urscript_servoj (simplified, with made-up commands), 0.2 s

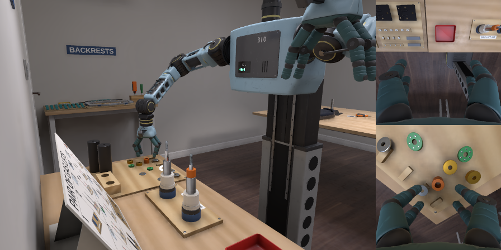R joints 39 81 -78 102 72 -54 65, 351 -423 41, 0 0 -100, 77 -63 0, 60, tips 19 -38 131, 19 38 131, -19 37 132, -19 -38 131. L joints -37 87 67 126 106 -115 127, 321 370 412, 0 0 -100, 0 -100 0, 112, tips 19 66 131, 19 -66 131, -19 -66 131, -19 66 131. Torso joints 775. Base. Camera 758 632 416, -50 -84 -21, -86 51 0
right: servoj([0.6864, 1.4157, -1.3631, 1.7770, 1.2646, -0.9497, 1.1337])
right: rq_move(118)
right: set_thumb([0.019, -0.038, 0.131])
right: set_index([0.019, 0.038, 0.131])
right: set_middle([-0.019, 0.037, 0.132])
right: set_ring([-0.019, -0.038, 0.131])
left: servoj([-0.6523, 1.5130, 1.1689, 2.1965, 1.8526, -2.0115, 2.2118])
left: rq_move(0)
left: set_thumb([0.019, 0.066, 0.131])
left: set_index([0.019, -0.066, 0.131])
left: set_middle([-0.019, -0.066, 0.131])
left: set_ring([-0.019, 0.066, 0.131])
set_torso([0.775])
set_base([0.000, 0.000, 0.0000])

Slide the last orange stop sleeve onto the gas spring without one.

right: servoj([0.6798, 1.4029, -1.3672, 1.7646, 1.2564, -0.9403, 1.1377])
right: rq_move(140)
right: set_thumb([0.019, -0.033, 0.131])
right: set_index([0.019, 0.033, 0.131])
right: set_middle([-0.019, 0.032, 0.131])
right: set_ring([-0.019, -0.033, 0.131])
